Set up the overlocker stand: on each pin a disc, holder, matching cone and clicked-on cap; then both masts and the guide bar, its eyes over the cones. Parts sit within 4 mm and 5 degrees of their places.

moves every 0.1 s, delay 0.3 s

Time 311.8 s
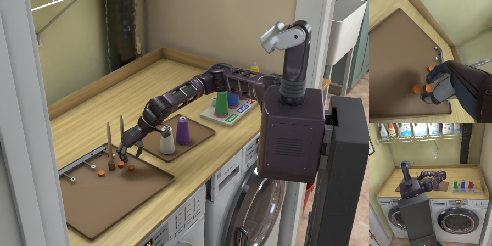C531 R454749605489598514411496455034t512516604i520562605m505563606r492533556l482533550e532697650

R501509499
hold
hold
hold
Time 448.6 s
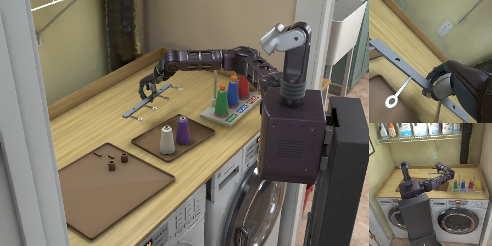C531 R467727675497600501413497549016t513526605i520554606m506554605r491536547l482535542e554685661

R539467538500499499500
R539468538
R541471538
R544474537501499500500
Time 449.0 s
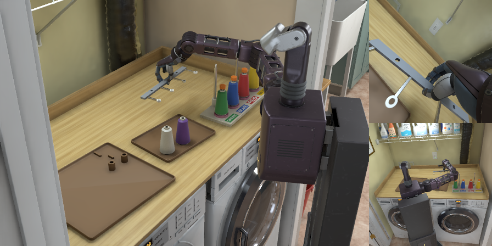C531 R482715689497600501412497548016t513526605i520554606m506554605r491536547l482535542e568680664

R548478536501500500500
R549483534
R551489533500503500500
R553493532500504500500
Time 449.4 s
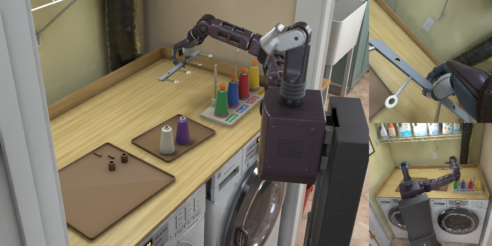C531 R497705704498600501412497547015t513526605i520554606m506554605r491536547l482535542e576677664

R555498529500504500500e522501497
R556502527500504500500e520503497
R555505525500504500500
R552506523500504499500
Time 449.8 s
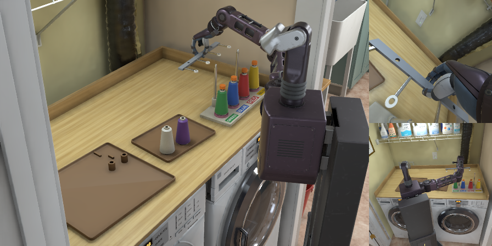C531 R519701719497600501414497550015t513526605i520554606m506554605r491536547l482535542e587676662

R541505518501503499500
R529504513501502499500
R515501506
hold
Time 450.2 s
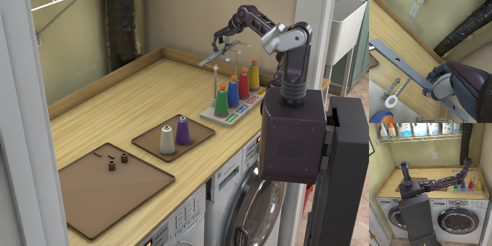C531 R539703728497600501416497554015t513526605i520554606m506554605r491536547l482535542e593677661

hold
hold
Rt501512496m499493497r500501500
hold
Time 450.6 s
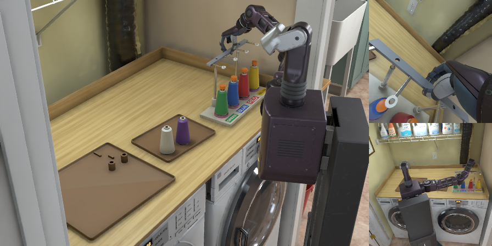C531 R543704730498600501416497555015t513526605i520554606m506554605r491536547l482535542e594677661

R497500498
hold
hold
hold
hold
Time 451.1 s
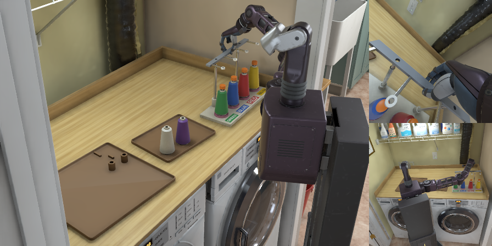C531 R542704730498600502416497555016t513525604i520554606m505553605r492536547l482535542e593677661

hold
hold
hold
hold
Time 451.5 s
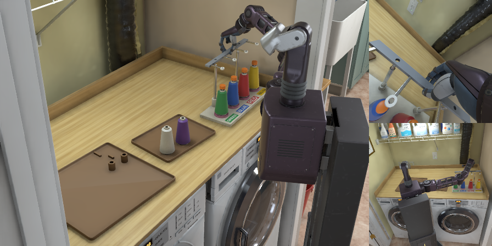C531 R542704730498600502416497555016t513525604i520554606m505553605r492536547l482535542e593677661

R499501498499499501500
R499503497498497502500
R500506497
R500507498
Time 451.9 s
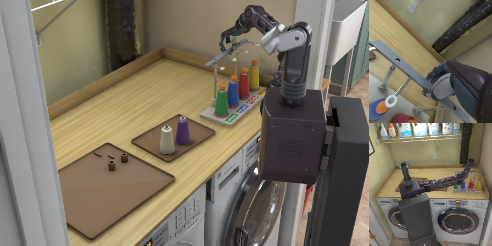C531 R542704730497600501416497555016t513525604i520554606m505553605r492536547l482535542e593677661

hold
Rt500512497m500494498
hold
R499499498
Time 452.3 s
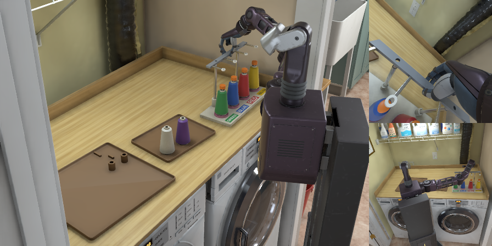C531 R542707730496600500415497553016t513525604i520554606m505553605r492536547l482535542e593677661

hold
hold
hold
hold
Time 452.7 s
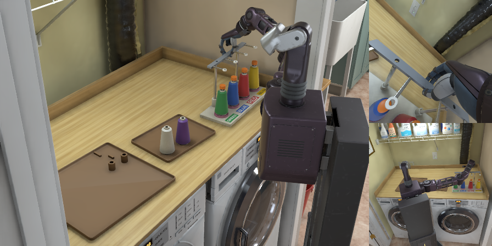C531 R542707730496600500415497553016t512525605i520554605m505554605r492536547l482535542e594677661

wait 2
R499500498500502499500
R499500497500503498500
hold
R499499498501501499500
hold
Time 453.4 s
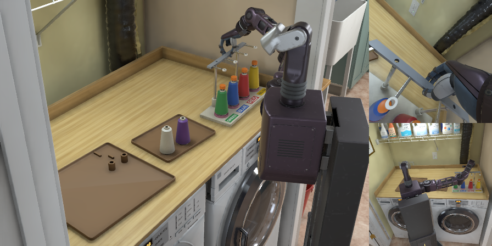C531 R542707730497600500416498554016t512525605i520554605m505554605r492536547l482535542e594677661

hold
hold
hold
hold
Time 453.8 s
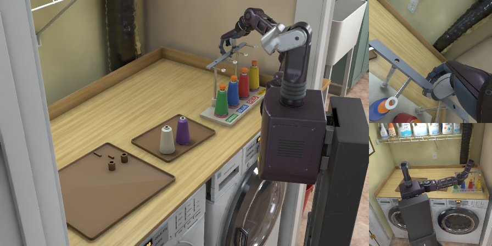C531 R542707730498600500417498555016t512525605i520554605m505554605r492536547l482535542e594677661

hold
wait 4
R499501498
R499504498
R499507498
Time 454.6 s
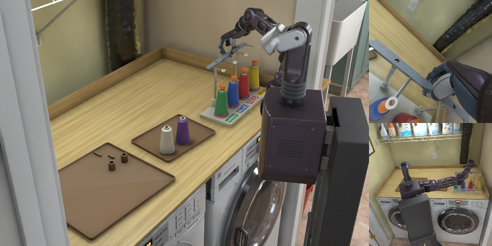C531 R542707730498600500417498555016t512525605i520554605m505554605r492536547l482535542e594677661

R500508498
R500508498
R500507498
hold
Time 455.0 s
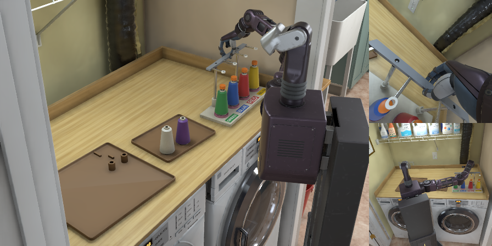C531 R542709729498600500417498555016t512525605i520554605m505554605r492536547l482535542e595677660

R499501498
R499500498
hold
hold
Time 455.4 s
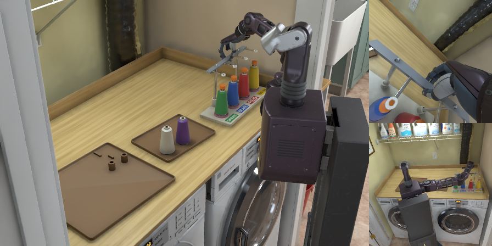C531 R542711729498600500417498555016t512525605i520554605m505554605r492536547l482535542e595677660

Rt501506499i500497499m500497499
Rt500499500i500500501m500499500
Rt500498500i500502500m500502500
Rt500496500i500504500m500505500
Rt500491499i500509499m500510499r500500501l500499501
Rm500507500r500500503l500498504
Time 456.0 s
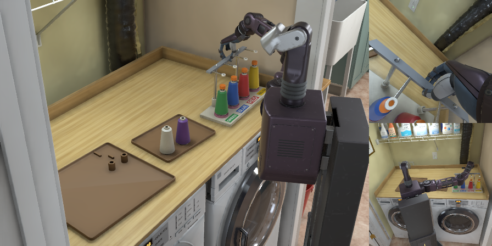C531 R542711729498600500417498555019t512523605i520554606m505554605r492536547l482535542e595677660

Rt501495500i500505500r500499504l500499503
Rt501499500r500498506l501499505
R500494498
R500485498l501499503
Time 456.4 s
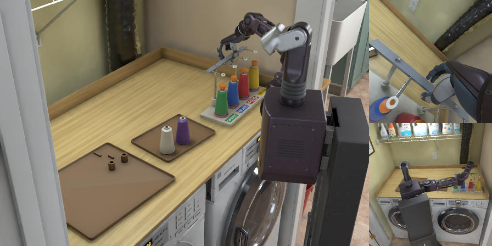C531 R542711729498600500417498555035t512515604i520563605m505563605r492536550l481534545e595677660

R500473494r500500502
R502462486l500500501
R504456477l500500501e513488494
R506455472e519481491
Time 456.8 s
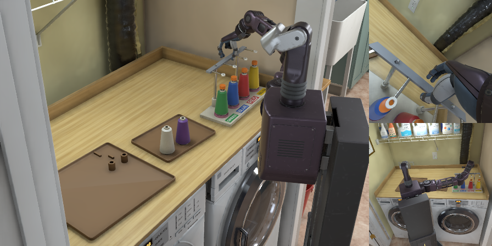C531 R542707729498600500417498555035t513516604i520563606m505563605r492534554l482533549e595677660

R505461473e518477490
R503471479e513479492
R501482486e508485494
Rr500499500
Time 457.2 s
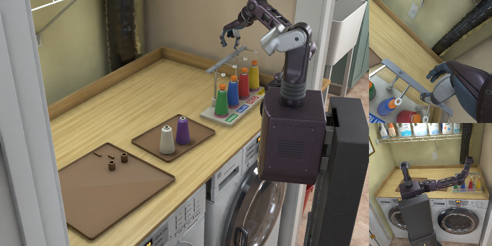C531 R545691720498600501417498555035t513516604i520563606m505563605r492534555l482533550e601671658

hold
hold
hold
R499499498
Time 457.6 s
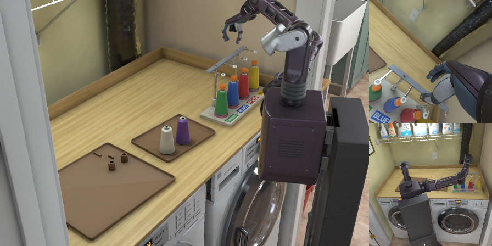C531 R545686717498600500417498555035t513516604i520563606m505563605r492534555l482533550e604667656

hold
hold
hold
hold
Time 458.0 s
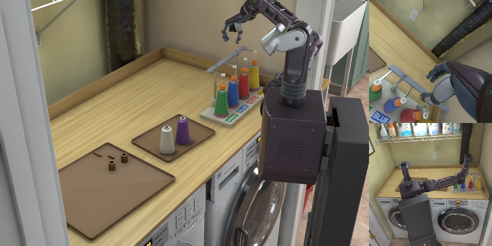C531 R545686717498600500417498555035t513516604i520563606m505563605r492533555l482533550e604667656

hold
hold
hold
hold
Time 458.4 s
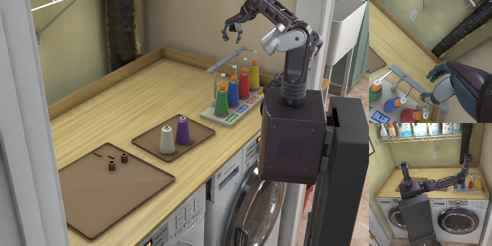C531 R545686717498600500417498555035t513516604i520563606m505563605r492533555l482533550e604667656

done
